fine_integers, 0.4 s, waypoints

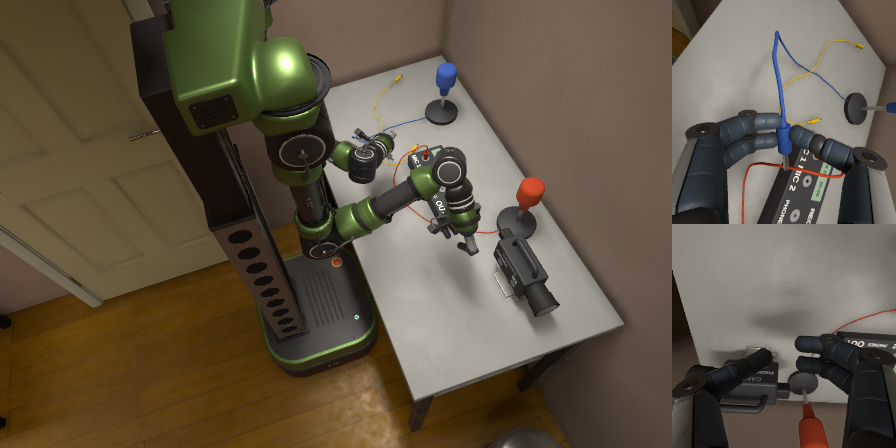R 396 -321 1069, 0 0 -100, -17 99 0, 22, tips 0 -20 130, 12 19 130, -12 19 130. L 341 83 993, 17 56 -81, 85 34 41, 7, tips 0 13 128, 12 -11 130, -12 -12 131. Base. Camera 26 -808 2134, 8 51 -85, 95 -30 -9
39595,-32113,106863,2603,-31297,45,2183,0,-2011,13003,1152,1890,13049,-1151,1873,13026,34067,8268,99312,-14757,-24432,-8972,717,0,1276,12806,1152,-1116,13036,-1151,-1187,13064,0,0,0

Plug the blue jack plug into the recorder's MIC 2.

39581,-32134,106858,2603,-31290,36,2149,0,-2005,13009,1152,1879,13056,-1151,1912,13033,40442,4180,101627,-16898,-18873,-12753,0,0,453,12375,1152,-417,12695,-1151,-424,12699,9,-3,-1
